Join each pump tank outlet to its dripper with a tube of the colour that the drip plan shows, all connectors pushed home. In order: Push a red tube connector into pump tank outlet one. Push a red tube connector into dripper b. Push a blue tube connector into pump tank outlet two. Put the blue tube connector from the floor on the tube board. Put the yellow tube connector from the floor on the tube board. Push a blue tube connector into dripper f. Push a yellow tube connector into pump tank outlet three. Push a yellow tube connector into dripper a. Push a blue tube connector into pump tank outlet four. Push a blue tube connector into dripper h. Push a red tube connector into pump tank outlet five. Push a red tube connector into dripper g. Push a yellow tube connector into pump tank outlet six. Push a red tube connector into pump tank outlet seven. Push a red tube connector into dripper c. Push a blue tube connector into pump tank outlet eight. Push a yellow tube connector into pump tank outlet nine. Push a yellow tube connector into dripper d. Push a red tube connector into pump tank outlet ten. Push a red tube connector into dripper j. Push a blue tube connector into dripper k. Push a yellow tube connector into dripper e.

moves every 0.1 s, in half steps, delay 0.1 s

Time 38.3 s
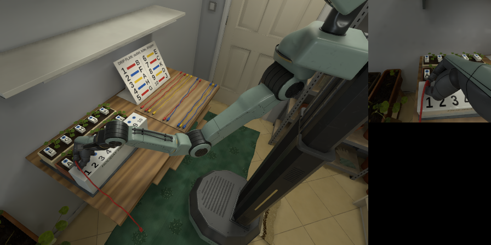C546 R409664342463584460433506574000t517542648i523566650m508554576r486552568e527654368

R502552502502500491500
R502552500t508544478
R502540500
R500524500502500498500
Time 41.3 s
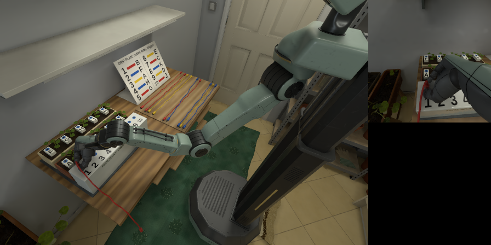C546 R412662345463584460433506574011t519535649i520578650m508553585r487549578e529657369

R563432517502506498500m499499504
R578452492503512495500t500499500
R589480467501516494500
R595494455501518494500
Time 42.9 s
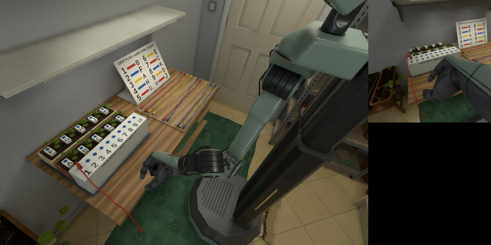C546 R484652320446576464452506587014t519533648i521580650m507552589r487548580e570676357

R547528472510518510500
R549548471
R553570472498502498500
R545586482488504492500
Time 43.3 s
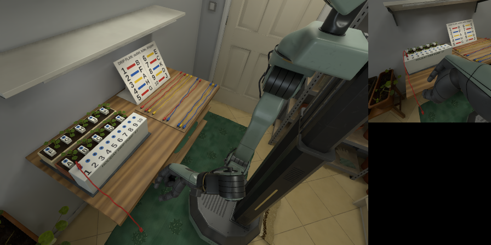C546 R495661314439574472459501591014t519533648i521580650m507552589r487548580e580679359

R528596488483508487500
R513600493488510482500
R503602495495510478500
R500602498501510477500
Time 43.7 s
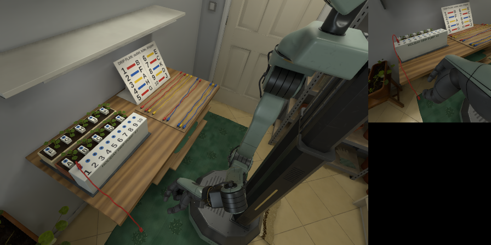C546 R501682311444577469466513593014t519533648i521580650m507552589r487548580e583681365

R500600498504510479500
R498598498506512480500
R498600498508516480500
R497600497510516479500
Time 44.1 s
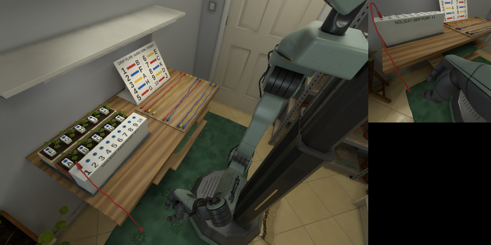C546 R501706311454586477478514597014t519533648i521580650m507552589r487548580e581680364

R497600497510514481500
R500600498507510486500
R500594500
R500556502502502498500
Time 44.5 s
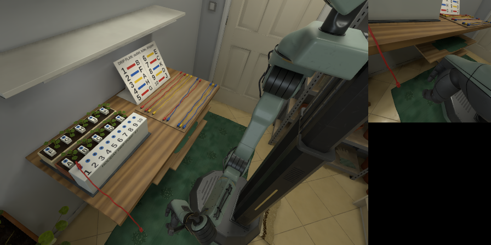C546 R501729311462592487489509599014t519533648i521580650m507552589r487548580e577678359

R502516500
hold
R500498500
hold
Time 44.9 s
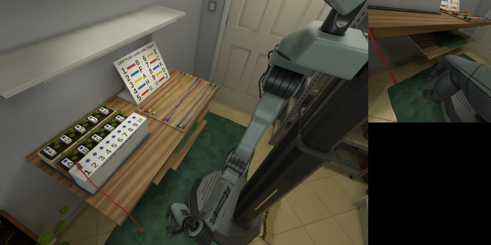C546 R501733311463592488489509599014t519533648i521580650m507552589r487548580e577678359

hold
R466512493499496504500
R434526487499492506500
R423530486502492508500
R423530484500492508500
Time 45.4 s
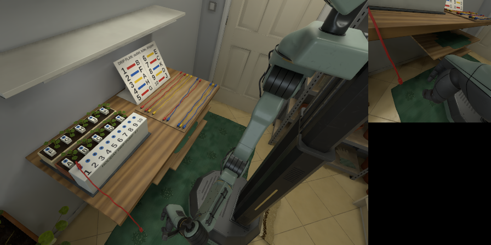C546 R491737309460591487486508599014t519533648i521580650m507552589r487548580e572675355

R423530484500492508500
R428526487500492508500
R456516493
hold
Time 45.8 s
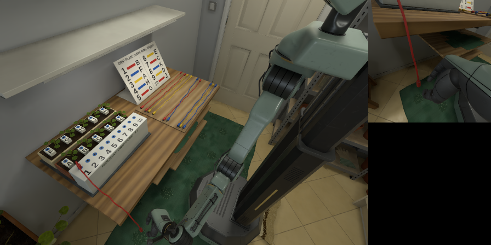C546 R475743306456589485480507598014t519533648i521580650m507552589r487548580e563670349

hold
hold
R489500498t500501500i500498500
R481502496t500503500i500496499
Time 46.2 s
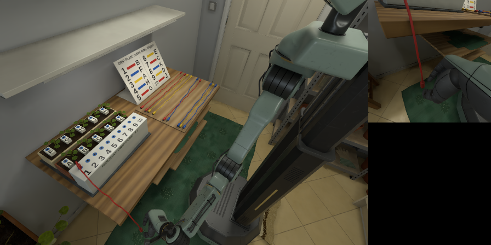C546 R475744306456588484479507598014t519533648i521580650m507552589r487548580e563670348

R479502496502500498500t501507499i501492498m500500497r500500497
R481502498t500501500i500499500m500501500r500500501
R487500499i500502501m500500501r500500501
hold
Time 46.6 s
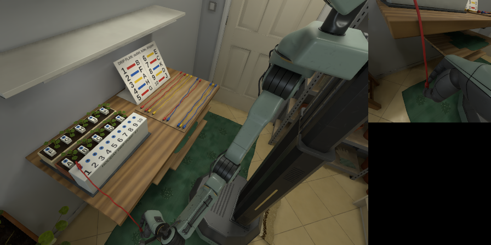C546 R470744305457589485479507598008t520537648i521575650m508552588r487548579e559667346

hold
Rt500501500i500498500
Rt500504500i500494500
hold
Rt500504500i500494500
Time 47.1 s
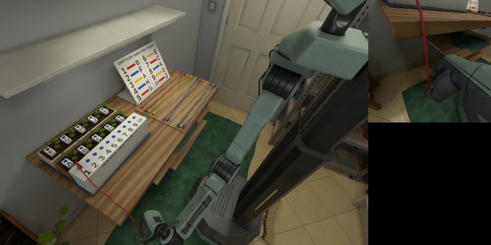C546 R470744305457589485479507598006t520537648i521574651m508552590r487548580e559667346

Rt500504500i501494500
Rt500504500i501494500
Rt500501500i501497499
Rt501505498i501494497m500500498r500500498
